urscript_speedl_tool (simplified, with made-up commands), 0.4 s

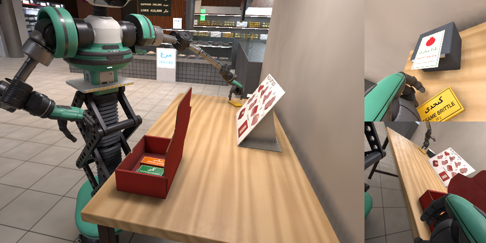R -329 350 673, 16 98 14, 76 -21 61, 31, tips 15 24 124, 21 70 126, 4 70 125, -13 71 122, -27 72 109. L 389 440 1486, 0 100 0, -94 0 -33, 50, tips 15 -2 124, 15 -91 125, 6 -44 74, -10 -40 66, -21 -39 59. Base. Camera 487, 2 39 92, 100 -4 0

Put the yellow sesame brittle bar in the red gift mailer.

right: speedl(in_tool([0.000, 0.000, 0.000, 0.00, 0.00, 0.00]), a=5)
right: rq_move(174)
right: set_thumb([0.000, 0.000, 0.000])
right: set_index([0.000, 0.000, 0.000])
right: set_middle([0.000, 0.000, 0.000])
right: set_ring([0.000, 0.000, 0.000])
right: set_little([0.000, 0.000, 0.000])
left: speedl(in_tool([0.001, -0.005, 0.077, 0.01, -0.01, 0.01]), a=5)
left: rq_move(125)
left: set_thumb([0.000, 0.011, -0.001])
left: set_index([0.000, -0.011, -0.001])
left: set_middle([0.000, 0.000, 0.003])
left: set_ring([0.000, 0.000, 0.002])
left: set_little([-0.001, 0.000, 0.002])
set_base([0.000, 0.000, 0.000])
